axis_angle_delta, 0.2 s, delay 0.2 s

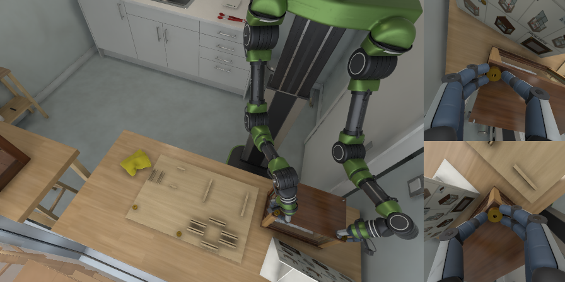R 605 98 1068, 0 0 -100, -70 -71 0, 20, tips 0 -20 144, 12 17 146, -12 17 146. L 602 388 1069, 0 0 -100, 26 -96 0, 20, tips 0 20 144, 12 -17 146, -12 -16 146. Base. Camera 983 -137 2038, -53 -14 -83, -34 94 6

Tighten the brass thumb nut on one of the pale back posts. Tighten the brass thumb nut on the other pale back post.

right position: -0.1 0.0 0.0; rotation: -0.01 0.00 1.00 37.0; gripper: 2.2; thumb: 0.0 0.0 0.0; index: 0.0 0.0 0.0; middle: 0.0 0.1 0.0
left position: 0.1 0.1 0.0; rotation: 0.00 0.00 1.00 36.9; gripper: 2.3; thumb: 0.0 0.1 0.0; index: 0.0 -0.2 0.0; middle: 0.0 -0.1 0.0
base: 0.0 0.0 0.0
